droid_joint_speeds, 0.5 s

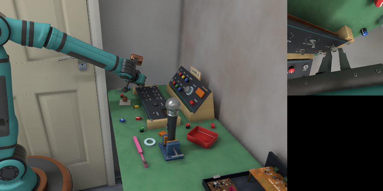R joints -29 4 116 59 35 -84, 629 444 68, 26 70 -66, -94 34 0, 19. Camera 730 -729 571, -7 90 -44, 100 7 -1

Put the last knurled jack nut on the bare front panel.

[0.00, 0.01, 0.01, 0.03, -0.01, -0.04, 1.00]
